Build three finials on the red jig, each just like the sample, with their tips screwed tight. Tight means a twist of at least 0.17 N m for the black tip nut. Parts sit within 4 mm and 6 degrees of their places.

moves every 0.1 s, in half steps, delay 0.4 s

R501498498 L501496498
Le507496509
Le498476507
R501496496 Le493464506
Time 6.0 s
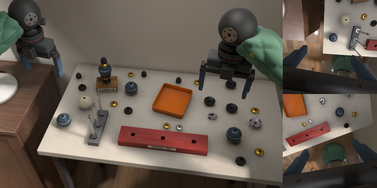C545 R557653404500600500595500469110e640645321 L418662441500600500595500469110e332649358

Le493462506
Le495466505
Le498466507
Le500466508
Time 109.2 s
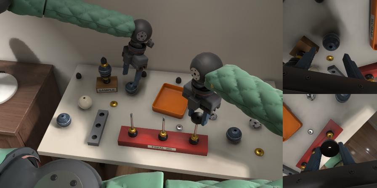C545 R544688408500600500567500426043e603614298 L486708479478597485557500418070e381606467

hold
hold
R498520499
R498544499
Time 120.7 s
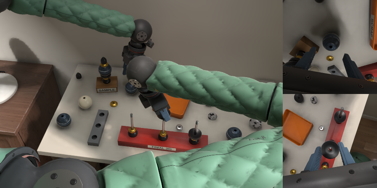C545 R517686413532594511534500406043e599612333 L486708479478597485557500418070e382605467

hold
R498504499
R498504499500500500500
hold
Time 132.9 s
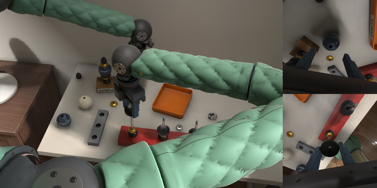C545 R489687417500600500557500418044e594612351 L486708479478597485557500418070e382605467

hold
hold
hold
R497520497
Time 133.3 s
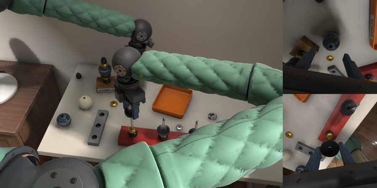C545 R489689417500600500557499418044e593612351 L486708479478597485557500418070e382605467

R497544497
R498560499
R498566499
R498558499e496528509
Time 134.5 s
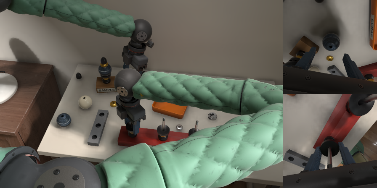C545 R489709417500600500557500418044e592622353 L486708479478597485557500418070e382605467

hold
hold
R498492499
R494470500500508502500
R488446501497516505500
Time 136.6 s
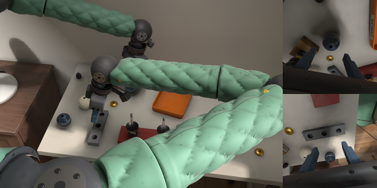C545 R456699426473596504485500401067e583627372 L486708479478597485557500418070e382605467

R434512518507534511500
R435512520507536511500
R437510520509536512500e460552531
R441510519511534510500
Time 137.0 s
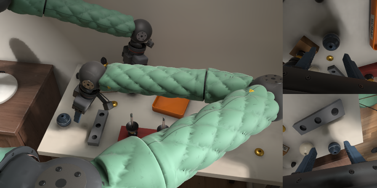C545 R443703430467593514460500408070e577635379 L486708479478597485557500418070e382605467

R448510515508528508500
R459506510506522507500
R477502506505512503500
hold
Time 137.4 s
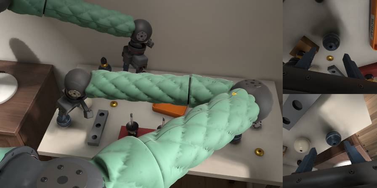C545 R430705435465590527438500422070e569645386 L486708479478597485557500418070e382605467

hold
hold
R498518499
R498538499e500518492
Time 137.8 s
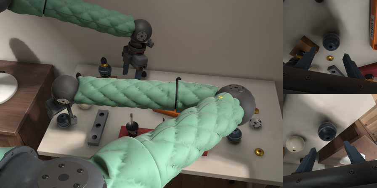C545 R422707437466587536426499432070e562654391 L486708479478597485557500418070e382605467

R498550499e498526490
R498552499e498526490
R497546497
R498532499
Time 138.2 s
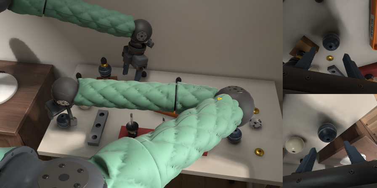C545 R422710437466587537426500433070e562655390 L486708479478597485557500418070e382605467

R499520496
R500510498
R498504499
hold
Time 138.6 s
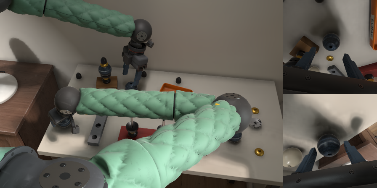C545 R421720437466586537426500433070e561660389 L486708479478597485557500418070e382605467

hold
R498496499500500500475
hold
hold
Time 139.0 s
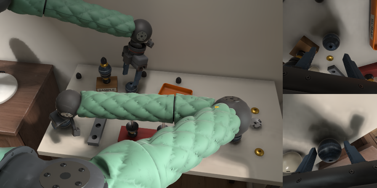C545 R422723437466586537426500433070e561662388 L486708479478597485557500418070e382605467

hold
hold
hold
hold
hold
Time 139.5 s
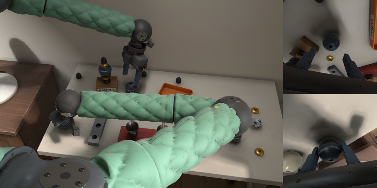C545 R422723437466586537426500433055e561662388 L486708479478597485557500418070e382605467

R500472498500496498500
R503444497500490498500
R519418493500482500500e534430496
R537410491500474500500e549412482
R559416487500466500500e567408456
R572436484500464500500e573422437
R582454484500464500500e572432424
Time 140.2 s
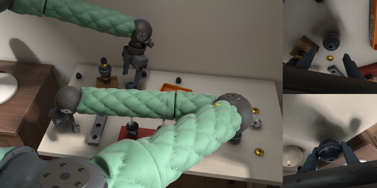C545 R422717437466587536428500430055e562658388 L486708479478597485557500418070e382605467

R589462484500464500500e570438417
R591466486500462500500e561448415
R591468484500462500500e552458417
R589468484498464500500e544468421
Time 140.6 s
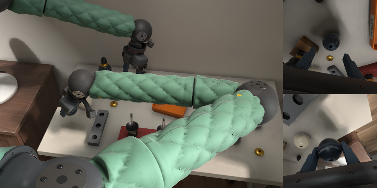C545 R433702435459587528445500416055e574641381 L486708479478597485557500418070e382605467

R591468484498464500500e540472422
R592466481500462500500
R592468481500462500500
R593468483500464500500
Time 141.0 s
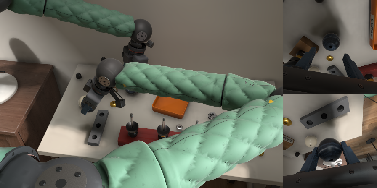C545 R452695431453587516469501405055e587629363 L486708479478597485557500418070e382605467

R591468484500464498500
R591468484500464498500
R593466483500462500500e512486458
R595468483500462500500e511486460
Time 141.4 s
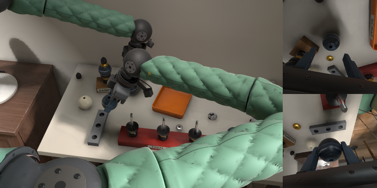C545 R469690428450586504492500400055e595624347 L486708479478597485557500418070e382605467

R595468483500464498500e507488469
R590470482498464499500
R588476482498462499500
R583484486500462500500
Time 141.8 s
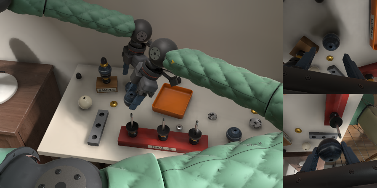C545 R491683425451587490522501402055e599621334 L486708479478597485557500418070e382605467

R573494488500464500500
R555510488500468498500
R535522491500474498500
R515522494500486498500e496506517
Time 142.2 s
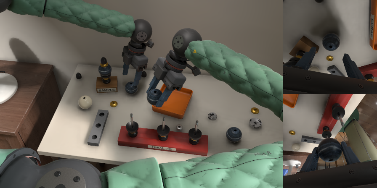C545 R508678421455587478543500410055e601619326 L486708479478597485557500418070e382605467

R505514497e497504513
R499504496e496502516
R497502497
R498498499
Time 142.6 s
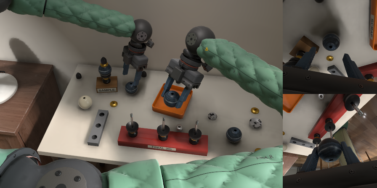C545 R523679419462587468565500424055e601620325 L486708479478597485557500418070e382605467

R498500499
R498498499
hold
hold
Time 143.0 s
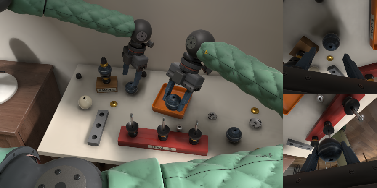C545 R524682419463587467567500426055e601620325 L486708479478597485557500418070e382605467

R487494491
R479496481
R473498476
R471498474
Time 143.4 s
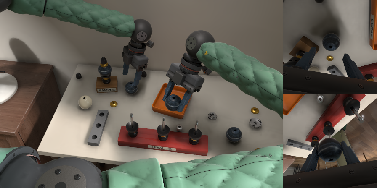C545 R524683419463587467567500426055e601620325 L486708479478597485557500418070e382605467

R471500476
R476502479
R484502487
R490502492
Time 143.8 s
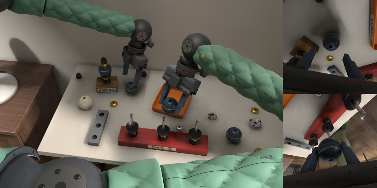C545 R520683415463587467567500426055e601620324 L486708479478597485557500418070e382605467

R493502496
R495504497
R498506499
R498506499
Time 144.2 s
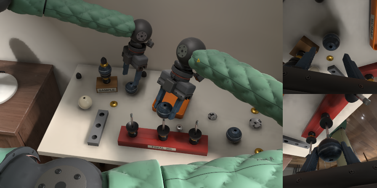C545 R516684412463587467567500426055e601621323 L486708479478597485557500418070e382605467

R498506499
R498506499
hold
hold
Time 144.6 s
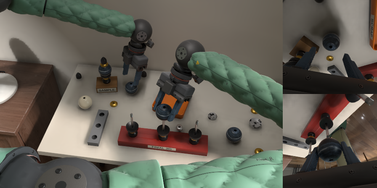C545 R516686411463587467567500426055e601622323 L486708479478597485557500418070e382605467

hold
R498516499
R498538499
R498552499e496518517
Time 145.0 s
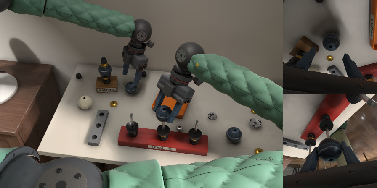C545 R516688411463587467567500426055e601622323 L486708479478597485557500418070e382605467

R498556499e495518520
R498546500e496514517
R498534499
R498518499
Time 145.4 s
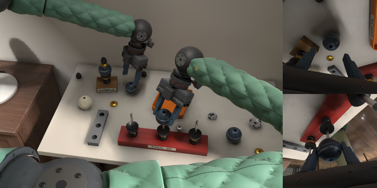C545 R515693411463587467567500426055e601624323 L486708479478597485557500418070e382605467

R497508497
R498500499
hold
hold
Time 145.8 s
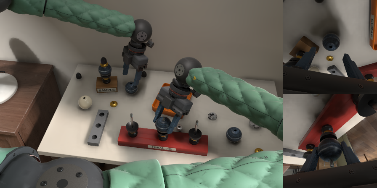C545 R515702412463587467567500426055e600626325 L486708479478597485557500418070e382605467

hold
R498496499500500500515
hold
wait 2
R505488505
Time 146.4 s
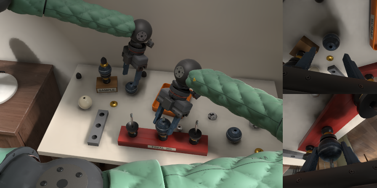C545 R515704411463587467567500426055e600627325 L486708479478597485557500418070e382605467

R519470518
R534448531
R549434541
R562434542
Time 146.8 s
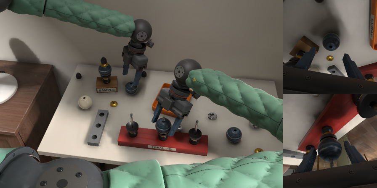C545 R515704411463587467567500426070e600627325 L486708479478597485557500418070e382605467

R576442539
R589462527e500486502
R598488513e502494491
R598514496e502502485
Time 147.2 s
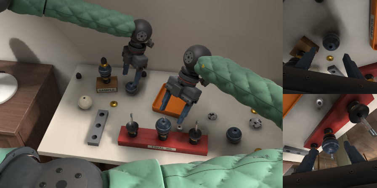C545 R524693419463587467567500426070e601624325 L486708479478597485557500418070e382605467

R597532484
R593544477
R590548473
R588550474
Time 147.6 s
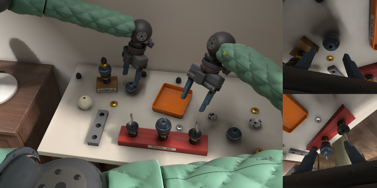C545 R544688424463586467567500425070e601621323 L486708479478597485557500418070e382605467

R588550474
R577544477e500508498
R563534480
R540520488
